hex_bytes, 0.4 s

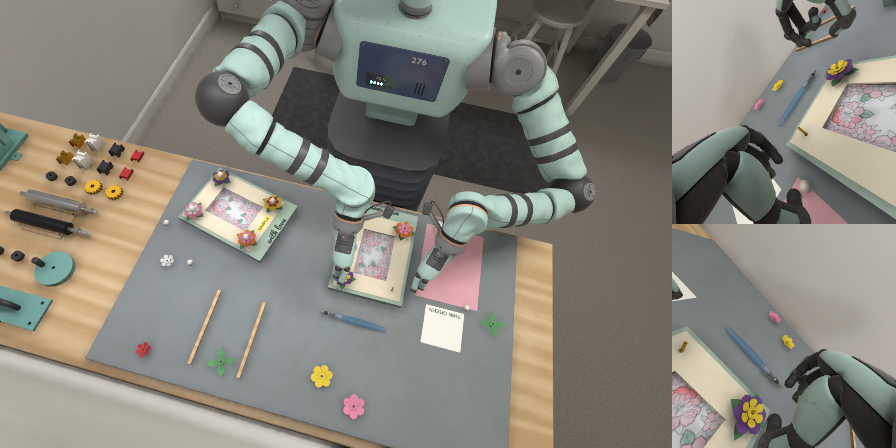R 49 819 324, 0 100 0, -26 0 -97, 22, tips 13 15 90, 14 63 92, 5 37 63. L 228 857 317, 0 100 1, 53 -1 85, 21, tips 14 -16 91, 13 -63 92, 6 -37 62. Base. Camera 911, 3 88 47, 100 -4 0

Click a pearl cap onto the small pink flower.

800800800800800800BB48008008008008008008008008007E07D78F38038047B7BB2800800800800800800800800800800800800
